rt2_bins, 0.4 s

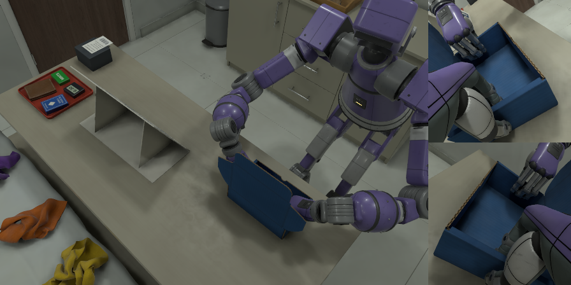R 527 -93 36, 0 0 -100, 0 100 0, 5, tips 15 22 124, 21 41 122, 6 42 123, -12 45 121. L 511 115 42, 0 -1 -100, -10 99 -1, 8, tips 15 -34 125, 21 -57 126, 4 -57 126, -12 -57 122. Base. Camera 1121 340 1121, -45 -45 -77, -73 69 3

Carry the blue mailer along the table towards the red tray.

0 128 128 128 128 128 128 255 128 128 128 128 128 128 128 128 128 128 128 128 128 128 128 128 128 128 255 130 116 123 127 134 125 128 130 126 128 130 127 128 128 128
